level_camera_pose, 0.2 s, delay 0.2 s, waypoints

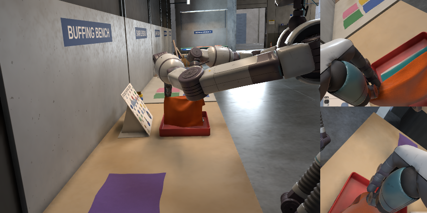R 222 358 1724, 1 100 0, -10 0 -100, 0, tips 23 51 152, 30 70 154, 6 72 154. L 32 356 1740, -1 100 0, -10 0 -99, 0, tips 21 -54 151, 29 -67 154, 6 -66 153. Base. Camera 586, -1 24 97, 100 5 0
R556590681501600500490500400000t500500500i500500500m500500500 L508589685499600500490500401000t500500500i500500500m500500500 B500500500

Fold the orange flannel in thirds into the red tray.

R556590681500600500491499400000t500511496i500492497m500495498 L508590685499600501490501400000t502490496i500508497m501502498 B500501500
